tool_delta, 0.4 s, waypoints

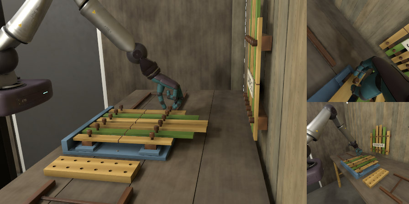R 46 297 1048, -1 100 0, 100 1 8, 23, tips 15 28 124, 24 65 125, 6 66 125, -10 41 61, -22 40 56. Base. Camera 362, -1 26 97, 100 5 0

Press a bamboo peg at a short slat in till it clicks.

R500499474500500500501t500499500i500500500m499500500r500500504l500500503 B500500500
